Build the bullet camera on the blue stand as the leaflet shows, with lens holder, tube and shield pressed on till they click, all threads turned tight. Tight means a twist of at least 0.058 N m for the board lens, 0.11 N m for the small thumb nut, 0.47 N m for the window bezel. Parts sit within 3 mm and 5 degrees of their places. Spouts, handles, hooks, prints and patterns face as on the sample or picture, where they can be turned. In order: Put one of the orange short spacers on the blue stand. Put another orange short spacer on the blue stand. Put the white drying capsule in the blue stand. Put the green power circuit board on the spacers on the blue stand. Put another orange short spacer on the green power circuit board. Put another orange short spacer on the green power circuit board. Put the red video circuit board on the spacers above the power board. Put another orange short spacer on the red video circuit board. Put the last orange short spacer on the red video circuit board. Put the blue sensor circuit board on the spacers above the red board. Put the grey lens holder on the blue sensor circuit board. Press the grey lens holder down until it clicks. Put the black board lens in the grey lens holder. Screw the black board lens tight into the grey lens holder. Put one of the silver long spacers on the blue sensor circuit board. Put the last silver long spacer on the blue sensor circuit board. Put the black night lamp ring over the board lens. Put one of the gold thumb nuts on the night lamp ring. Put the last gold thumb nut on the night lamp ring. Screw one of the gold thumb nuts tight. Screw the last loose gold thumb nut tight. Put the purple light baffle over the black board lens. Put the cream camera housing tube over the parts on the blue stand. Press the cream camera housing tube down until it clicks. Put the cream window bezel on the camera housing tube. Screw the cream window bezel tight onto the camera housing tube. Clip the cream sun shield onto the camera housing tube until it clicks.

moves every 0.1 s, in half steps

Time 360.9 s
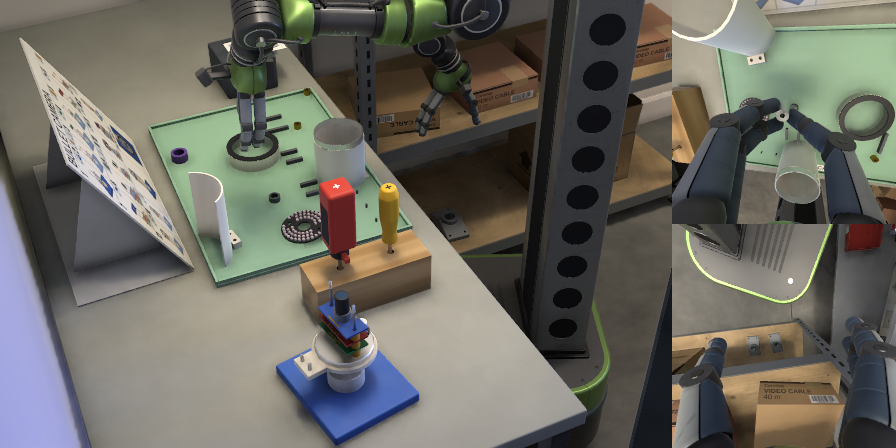C539 R549814719494599485409488461126t500425646i512574647m488574647e565676710 L450724576493598479466517593003t500510646i512488648m488493646e542675598

L481454368486438515500
L490454366486438515500
L498456366488438516500
L505458366488438516500
L513460365491438514500
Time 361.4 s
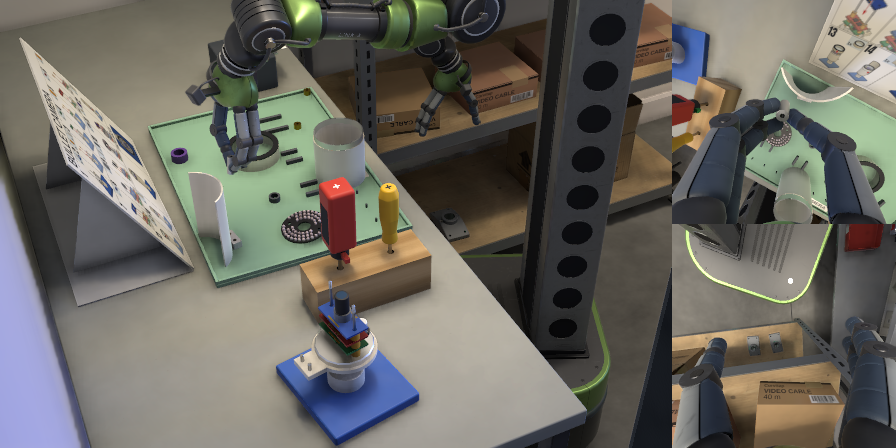C539 R549814719494599485409488461126t500425646i512574647m488574647e565676710 L448715549495595469429518568003t500510646i512488648m488493646e540675594

L521462365491438514500
L529466365495438513500
L535468367495440513500
L545474369499440512500
L553478371502440511500
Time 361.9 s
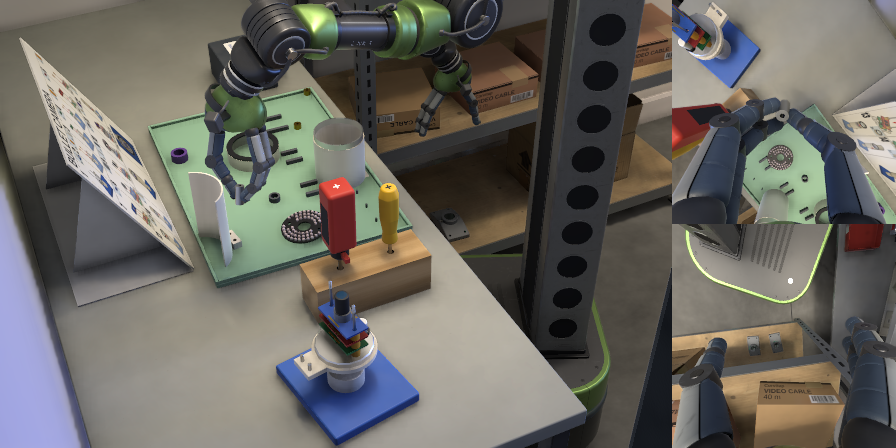C539 R549814719494599485409488461126t500425646i512574647m488574647e565676710 L455709521501594465406512531003t500510646i512488648m488493646e537674588

L563482373508440510500
L570488375512440509500
L578492379518440510500
L587500385524440510500
L594504397531442509500
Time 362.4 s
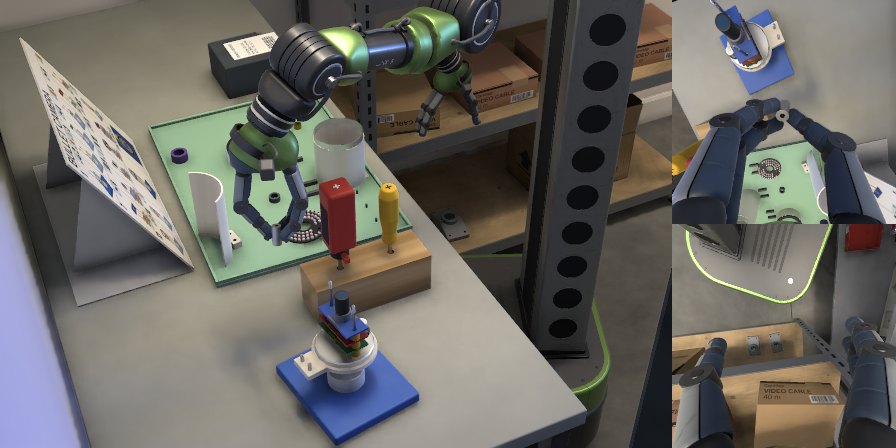C539 R549814719494599485409488461126t500425646i512574647m488574647e565676710 L469708497507598479401505490003t500510646i512488648m488493646e536671578

L598506408537444509500
L586506430537454507500
L569504450532466505500
L543500473521480505500
L523498489
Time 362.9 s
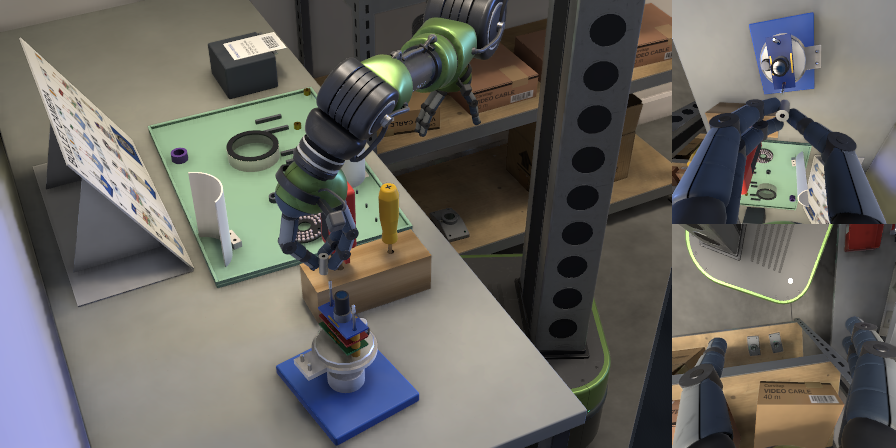C539 R549814719494599485409488461126t500425646i512574647m488574647e565676710 L484709485505600503406505465003t500510646i512488648m488493646e537667566

L510498500504496501500
hold
hold
hold
hold
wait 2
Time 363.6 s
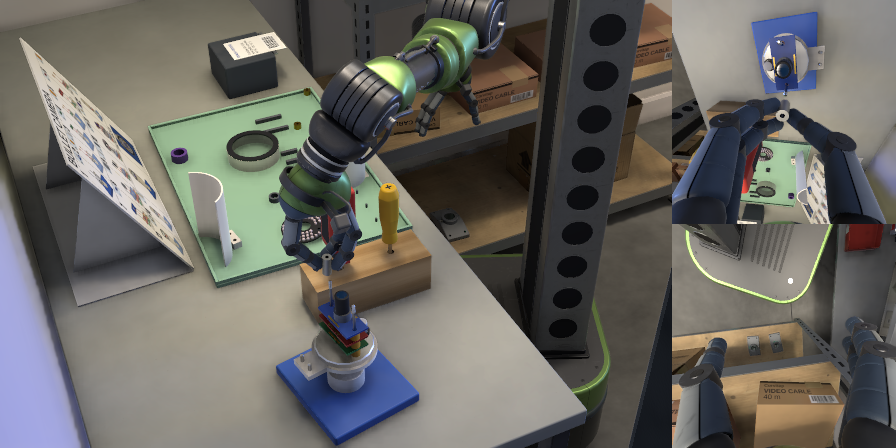C539 R549814719494599485409488461126t500425646i512574647m488574647e565676710 L484709485505600504407506465003t500510646i512488648m488493646e537667565

L501496502
hold
hold
hold
hold
hold
L503496505
hold
hold
hold
L501498502
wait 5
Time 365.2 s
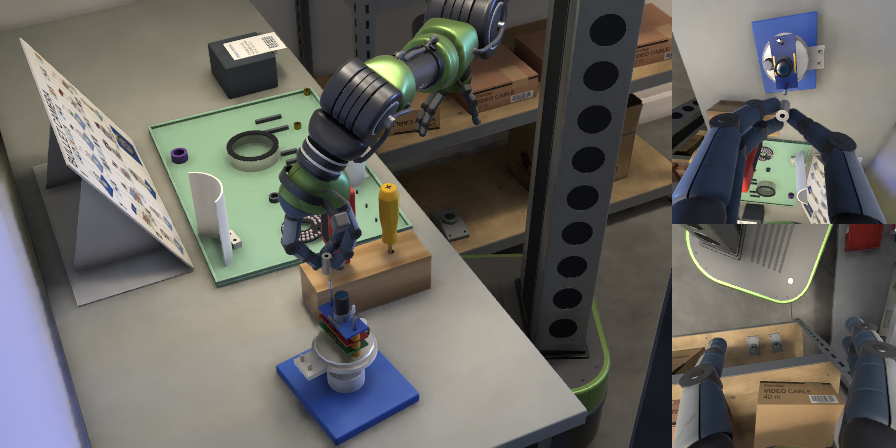C539 R549814719494599485409488461126t500425646i512574647m488574647e565676710 L484709485505600504407506465003t500510646i512488648m488493646e537667565

L505504495497500495500
L507510489496500493500
L507514489496500493500
L504516493497500495500
L503522497
